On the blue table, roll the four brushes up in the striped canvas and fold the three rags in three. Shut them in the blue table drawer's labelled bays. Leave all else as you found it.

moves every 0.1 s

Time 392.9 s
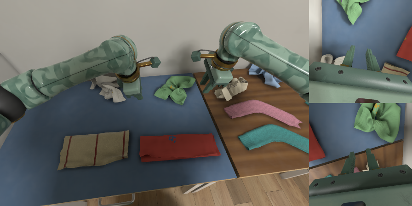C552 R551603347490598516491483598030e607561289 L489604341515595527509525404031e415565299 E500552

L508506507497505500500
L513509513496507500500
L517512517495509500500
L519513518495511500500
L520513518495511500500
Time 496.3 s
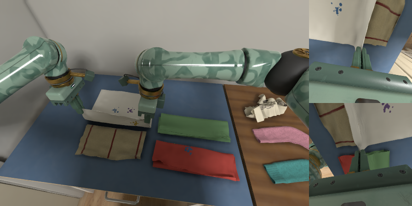C552 R496610315490599488514513598002e571549306 L436609324507599485486486402002e386567277 E500552

R501501503498500501500 L500500503498500501500
R501502507495501502500 L500502506496500502500
R501504511493501504500 L501504510494501502500
R500505514492501505500 L501505513492501503500
R500506515491501504500 L501506514491500503500
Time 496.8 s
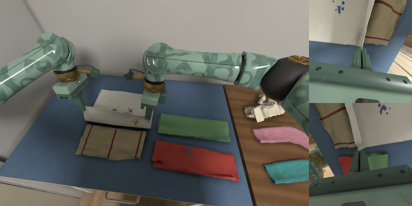C552 R496613321484596477514525596002e571553306 L436611329502597475486475404002e391566283 E500552

R500507514491501503500 L501507513491500502500
R500509513491500503500 L501509512491500502500
R500510512491500502500 L501510512491500502500e521495518
R500511512491500501500 L501511512491500501500e522493518
R499511512492500501500 L500512512491500501500e524493517
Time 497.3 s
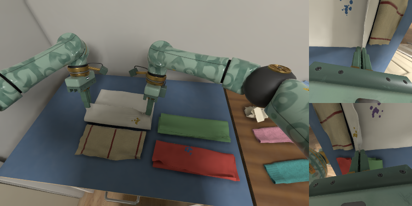C552 R497617327481590462513541590002e564558305 L436616335500591459487459410002e402563293 E500552

R499511512492500502500 L500512511492500501500
R500513511492500502500 L500513511492500501500
R499513511493500501500 L500514511492500501500
R499513511493500501500 L500514510493501502500
R500511507494501500500 L500512507495501502500
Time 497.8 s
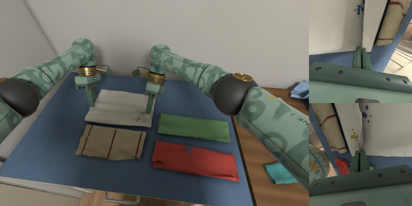C552 R496625333478582447512556582002e547561302 L436624341498583444488444418002e422563301 E500552

R500507502497501500500 L500508503497500501500
R500503500499500500500 L500504500
L500501499
hold
L500499499499500500500
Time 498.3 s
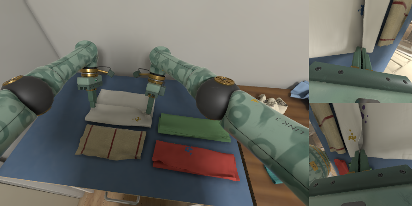C552 R497627333478581445512558581002e536561300 L436626342497582443488443419002e430563303 E500552

L500499499
hold
R500499499
hold
R501500499500500500516 L500500499500500500514
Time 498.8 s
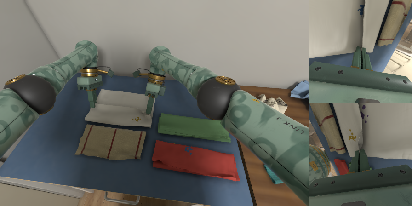C552 R496627333478581445512558581002e537561300 L436626342497582442488442419002e431563304 E500552

hold
hold
R500499500 L500499500
hold
hold
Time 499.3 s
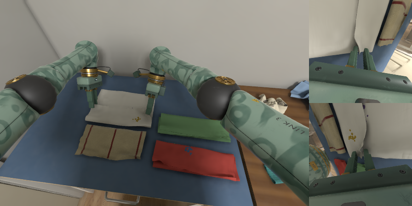C552 R497627333478581445512558581018e536561300 L436626342497582442488442419016e432563304 E500552

hold
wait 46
R500498503502500499500 L501498502503500500500
R500496507505500499500 L501495506506500500500
R499493510509500499500 L501493509508500499500
R501491512511500499500 L503491512511500498500
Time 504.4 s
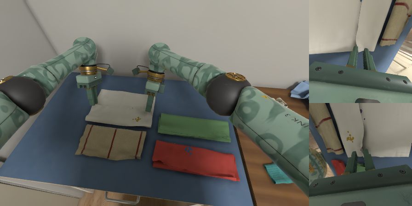C552 R496625336479585451512552585018e542560302 L437624344498586448488448415016e426563303 E500552

R502490513513500498500e528497507 L503490513513500498500
R502490512514500498500e526496506 L501489512514500498500
R501489512514500499500 L501489512514500498500
R502489511514500499500 L502488512514500498500
R502491509512500498500 L502490510512500499500
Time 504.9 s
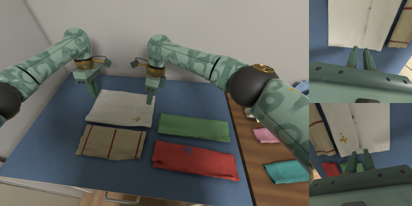C552 R497620344482596477514526596018e555557305 L438618352501596474486474404016e413562299 E500552

R501494506508501499500 L501493507508500499500
R500496504504500500500 L500497503504500499500
R500498501501500500500 L500499501
hold
hold
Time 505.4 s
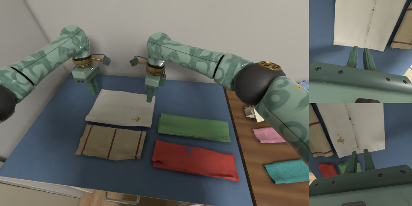C552 R497618345483597482514521597018e558556305 L438617354502598479486479403016e410563297 E500552

R501501504502500500513 L501500504502500500515
R501502510505500499500 L501501510504500501500
R501502516507500499500 L502502516507499501500
R502502520509500499500 L504503521509500501500
R502504521510500498500 L504505522509500501500
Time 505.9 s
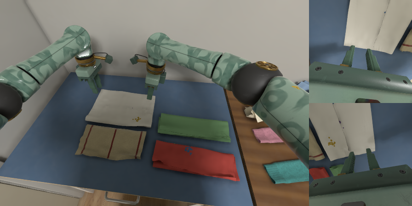C552 R498619352484598491515511598031e556556305 L439618360501599488486488402031e413563299 E500552

R502507520510500498500 L503507521509500502500
R501510516 L503510517506500501500
R500512512503500500500 L503513513503500500500
R500512508 L502512509
R500510504 L501509505
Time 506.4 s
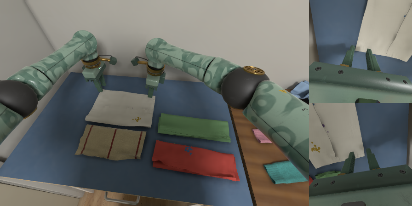C552 R499626360486599500515502599031e551558304 L440625369500600496486496401031e421564301 E500552

R500505501 L501505502
hold
R500499500
hold
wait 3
R500502500499500499500 L500502500
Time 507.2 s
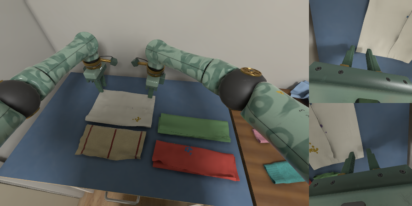C552 R499627360486599500514502599031e550559304 L441626369500600496486496401031e422564301 E500552

R499506500498500499500 L500506501499500500500
R499507500497500499500 L500508501
R499506500498500498500 L500507501499500501500
R499504499
hold
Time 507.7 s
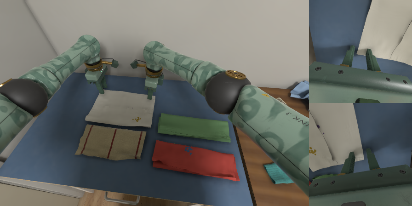C552 R498630360489599497514505599031e541559302 L440629370499600495486495401031e426564302 E500552

R501500499500500500500
hold
L500500499
R500500500 L500501499
R500501500 L500502499
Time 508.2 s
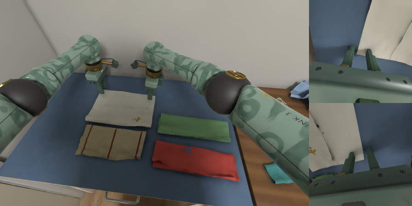C552 R498630360489599497514505599031e541559302 L440629370499600495486495401031e426564302 E500552

R499502499 L500502499
L500502500
R500501500 L500502500
R500502500
R499503500
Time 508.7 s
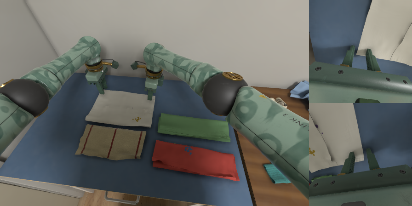C552 R498631360489599497514505599031e540559302 L440630370499600495486495401031e427564303 E500552

R499503500
hold
hold
R500503500499499501496 L500502500500500499496
hold
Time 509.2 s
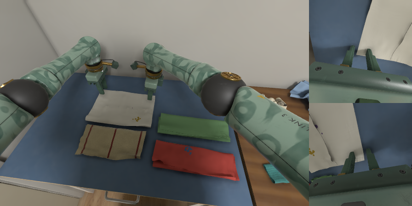C552 R498631361489599497514505599026e538559301 L440630370499600496486495401031e426565303 E500552

R499502499500500500496
L500502500499500500496
R500502499500500500496
L500502499500501500496
R500502500499500500496
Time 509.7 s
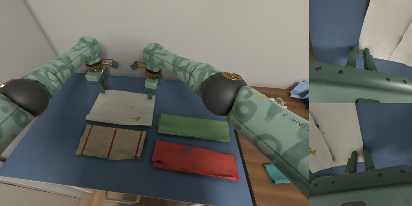C552 R498631360489599497514505599019e539559301 L440630370499600495486495401019e426565302 E500552

L500502499500500500496
R500501500500500500496
L500502500499500500496
R500502500501500501497
L500502500500500500497
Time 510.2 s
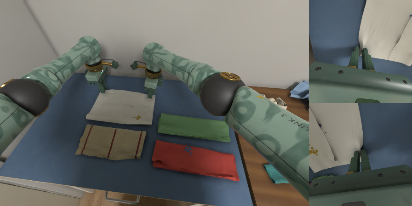C552 R498631360489599496514505599006e539559301 L440630370499600495486494401011e427564303 E500552

R501502500500500500497
L500503500500500500497
hold
L500502500
hold
R501502500500500500506
